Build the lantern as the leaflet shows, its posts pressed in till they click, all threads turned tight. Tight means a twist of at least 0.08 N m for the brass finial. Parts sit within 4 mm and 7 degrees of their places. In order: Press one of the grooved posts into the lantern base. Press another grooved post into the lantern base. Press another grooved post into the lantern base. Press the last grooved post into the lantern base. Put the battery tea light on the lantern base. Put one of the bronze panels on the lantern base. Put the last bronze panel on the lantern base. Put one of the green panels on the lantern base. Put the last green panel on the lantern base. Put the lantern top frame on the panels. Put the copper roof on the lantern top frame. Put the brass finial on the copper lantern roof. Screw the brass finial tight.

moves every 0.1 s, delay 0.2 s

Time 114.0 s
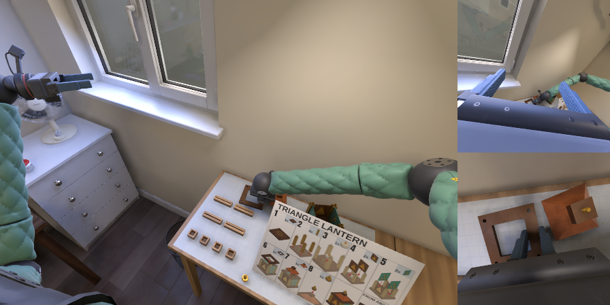C542 R543714403512594532594500465023e623592326 L400563401589507545546481413110e363651291

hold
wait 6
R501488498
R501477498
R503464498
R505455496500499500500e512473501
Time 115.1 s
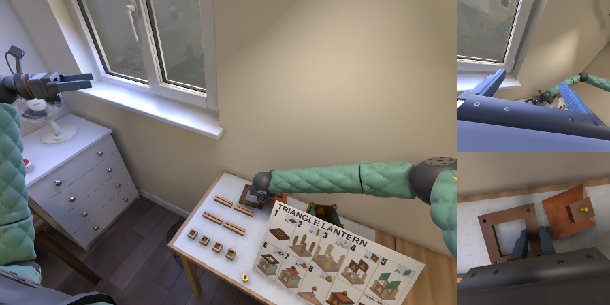C542 R543711403512594532594500465023e624591325 L400563401589507545546481413110e363651291

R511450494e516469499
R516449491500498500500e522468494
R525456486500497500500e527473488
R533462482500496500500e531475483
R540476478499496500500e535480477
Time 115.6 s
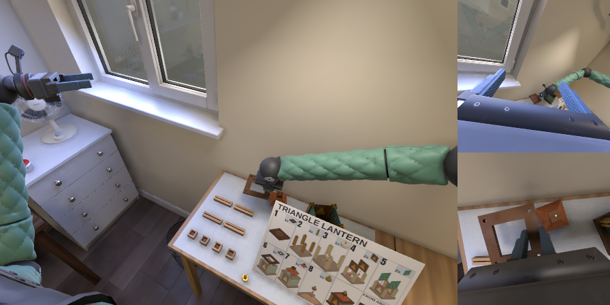C542 R550686400511594533595500468023e638573322 L400563401589507545546481413110e363651291

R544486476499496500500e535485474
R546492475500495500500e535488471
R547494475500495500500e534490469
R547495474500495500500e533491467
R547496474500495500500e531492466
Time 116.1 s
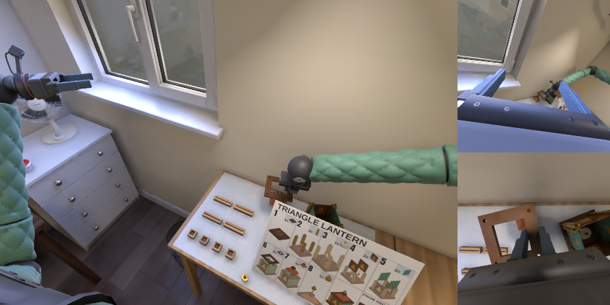C542 R569679389509594534597500476023e653565310 L400563401589507545546481413110e363651291

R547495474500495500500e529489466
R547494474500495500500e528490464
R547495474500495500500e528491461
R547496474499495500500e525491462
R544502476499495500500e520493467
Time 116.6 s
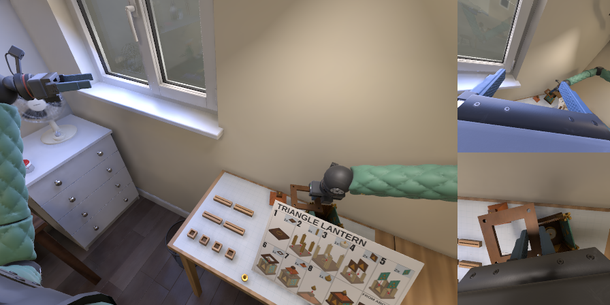C542 R593677377506594534599500484023e671559290 L400563401589507545546481413110e363652291

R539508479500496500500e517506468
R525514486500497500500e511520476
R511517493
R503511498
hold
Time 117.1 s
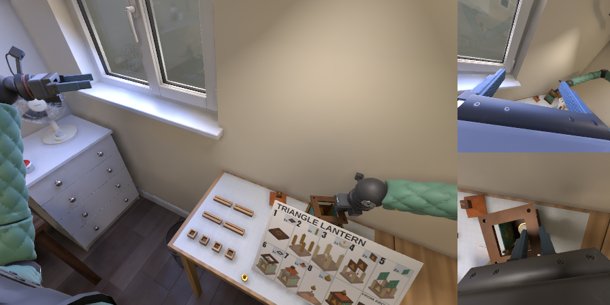C542 R611681368503594534600500492023e682560271 L400563402589507545546481413110e362652292

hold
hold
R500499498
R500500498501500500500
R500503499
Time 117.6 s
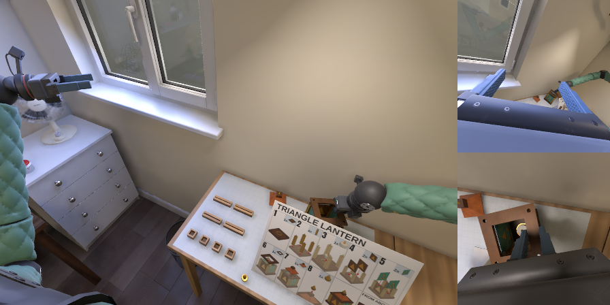C542 R611683367503594534600500492023e682563270 L400564402589507545546481413110e363652291

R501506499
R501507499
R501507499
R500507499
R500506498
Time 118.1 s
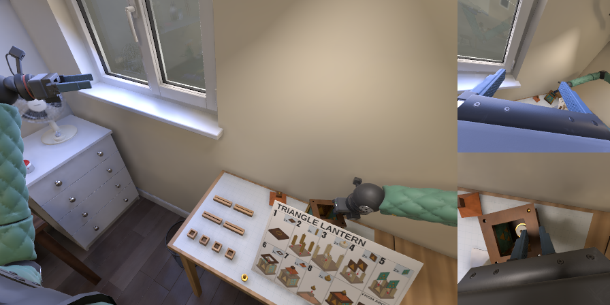C542 R611686367503594534600499492023e682565271 L400564402589507545546481413110e362652291

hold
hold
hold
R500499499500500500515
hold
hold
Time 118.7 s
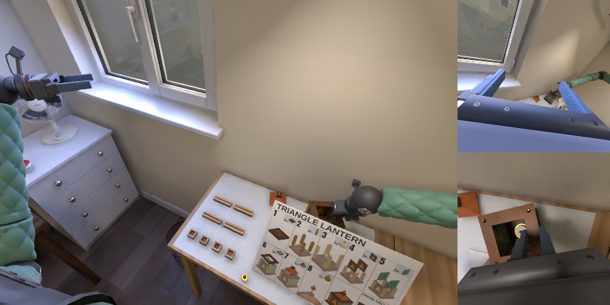C542 R611688367503594534600500492023e681567271 L400564402589507545546481413110e362652291

hold
R501497498
R501490495
R498481493e501490500
R485476499502501500500e497492508
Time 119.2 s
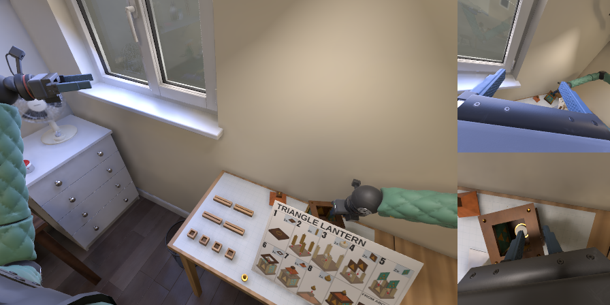C542 R611688367503594534600499492038e681566271 L400564402589507545546481413110e362652291

R470478508504502500500e491499519
R459488518504502500500e482509533
R456498525505503499512e475515542
R453504528505503499500e471519545
R452505528506503499500e469520544
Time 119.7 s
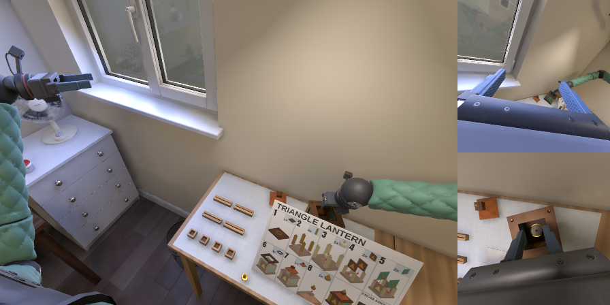C542 R596679373505592540599499488046e677566281 L399563402589507545546481413110e362651292

R453504528506503500500e467521542
R454504527506503500500e465520541
R456505527506503499500e463521539
R456508527505503499500e461524537
R465518524504502499500e463526531
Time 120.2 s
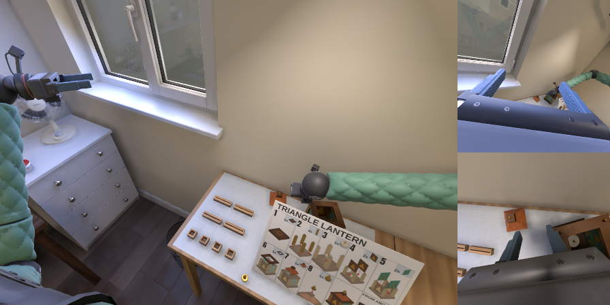C542 R571682388509587548598500483050e660576301 L400563401589507545546481413110e363651291

R474526521504502500500e467527524
R488526514e477522514
R495521507e484516509
R501511502e491509505
Re494507503
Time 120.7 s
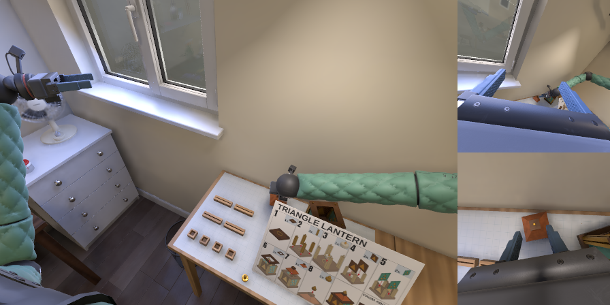C542 R560693398511585552598500479050e649586309 L400564401589507545546481413110e363651291

hold
R500498498
R500499499
R502505503
R504511506
